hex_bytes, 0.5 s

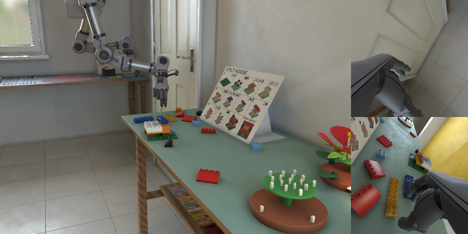R -60 357 1595, 0 100 0, -2 0 -100, 44, tips 15 17 125, 23 76 125, 5 77 125, -11 40 66, -27 37 59. L -343 277 2262, -49 85 20, -87 -48 -14, 96, tips 15 12 123, 26 -105 124, 5 -106 125, -16 -106 122, -39 -101 104. Base. Camera 428, 0 26 97, 100 0 0

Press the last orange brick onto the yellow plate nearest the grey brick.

8008008008008008008B6800800800800800800800800800800800800800800800800800800800800800000800800800800800800800800800800800800800800800AB7CB77FA
